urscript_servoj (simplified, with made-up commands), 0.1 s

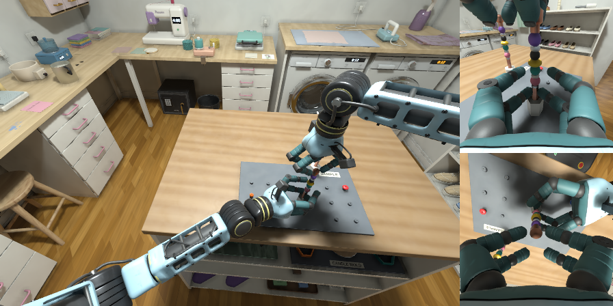R joints 105 43 -104 99 -80 84 125, 486 -175 151, 0 0 -100, -32 95 0, 22, tips 19 -19 109, 19 19 109, -19 18 109, -19 -18 109. L joints 19 9 -55 94 38 -14 73, 466 -180 82, 50 -86 -11, -87 -50 0, 32, tips 19 24 131, 19 -24 131, -19 -13 129, -19 9 128. Torso joints 720. Base. Camera 134 6 561, 69 6 -72, 9 -100 0
right: servoj([1.8300, 0.7546, -1.8183, 1.7322, -1.3973, 1.4743, 2.1885])
right: rq_move(204)
right: set_thumb([0.019, -0.019, 0.109])
right: set_index([0.019, 0.019, 0.109])
right: set_middle([-0.019, 0.018, 0.109])
right: set_ring([-0.019, -0.018, 0.109])
left: servoj([0.3316, 0.1621, -0.9661, 1.6444, 0.6648, -0.2441, 1.2688])
left: rq_move(182)
left: set_thumb([0.019, 0.024, 0.131])
left: set_index([0.019, -0.024, 0.131])
left: set_middle([-0.019, -0.013, 0.129])
left: set_ring([-0.019, 0.009, 0.128])
set_torso([0.720])
set_base([0.000, 0.000, 0.0000])

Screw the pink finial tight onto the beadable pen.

right: servoj([1.8135, 0.7476, -1.7988, 1.7583, -1.4084, 1.4783, 1.5921])
right: rq_move(207)
right: set_ring([-0.019, -0.019, 0.109])
left: servoj([0.3328, 0.1628, -0.9693, 1.6411, 0.6674, -0.2396, 1.2679])
left: rq_move(183)
left: set_middle([-0.019, 0.002, 0.122])
left: set_ring([-0.019, -0.004, 0.121])
set_torso([0.721])
set_base([0.000, 0.000, 0.0001])
